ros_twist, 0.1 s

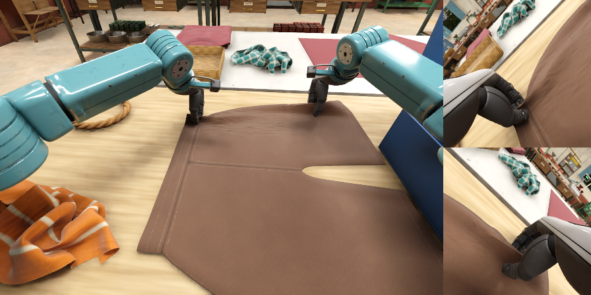R 805 -272 15, -3 0 -100, 99 -10 -3, 31, tips 16 22 124, 21 67 125, 4 68 125. L 751 69 16, -3 0 -100, -99 12 3, 6, tips 15 -34 124, 21 -57 126, 4 -54 126. Base. Head 0 42. Camera 253 0 355, 74 0 -67, 0 -100 0

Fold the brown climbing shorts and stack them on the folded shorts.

right_twist: {linear: {x: -0.006, y: -0.005, z: 0.000}, angular: {x: 0.00, y: 0.00, z: 0.00}}
right_gripper: {position: 0.023}
right_thumb: {thumb_x: 0.002, thumb_y: 0.012, thumb_z: 0.000}
right_index: {index_x: 0.000, index_y: -0.013, index_z: 0.000}
right_middle: {middle_x: 0.000, middle_y: -0.015, middle_z: 0.000}
left_twist: {linear: {x: 0.000, y: 0.000, z: 0.000}, angular: {x: 0.00, y: 0.00, z: 0.00}}
left_gripper: {position: 0.000}
left_thumb: {thumb_x: 0.001, thumb_y: -0.015, thumb_z: 0.002}
left_index: {index_x: 0.001, index_y: 0.014, index_z: 0.000}
left_middle: {middle_x: -0.001, middle_y: 0.009, middle_z: 0.002}
cmd_vel: {linear: {x: 0.000, y: 0.000}, angular: {z: 0.00}}
head: {pan: 0.00, tilt: 0.00}
